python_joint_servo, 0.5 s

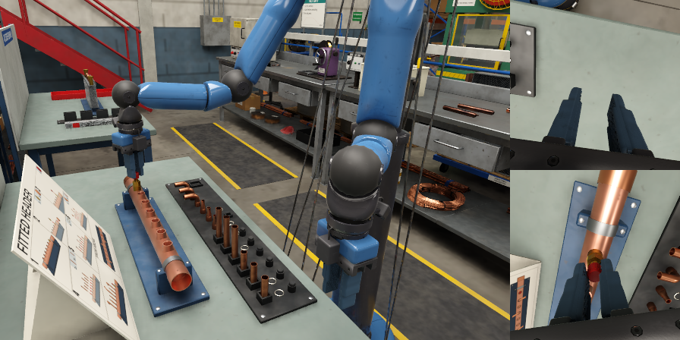R joints -4 26 70 0 -96 -117, 590 -176 134, 0 0 -100, -85 -52 0, 16. L joints 45 -2 107 0 -104 -40, 320 456 128, 0 0 -100, -9 100 0, 32. Torso joints 839. Base. Camera 647 860 555, -36 -85 -38, -93 38 2
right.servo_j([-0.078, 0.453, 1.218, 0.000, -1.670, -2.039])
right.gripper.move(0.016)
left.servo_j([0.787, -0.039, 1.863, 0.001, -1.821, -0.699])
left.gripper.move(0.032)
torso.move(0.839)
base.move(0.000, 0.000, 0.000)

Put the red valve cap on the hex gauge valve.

right.servo_j([-0.076, 0.453, 1.212, 0.003, -1.662, -0.947])
right.gripper.move(0.000)
left.servo_j([0.786, -0.038, 1.862, 0.001, -1.822, -0.698])
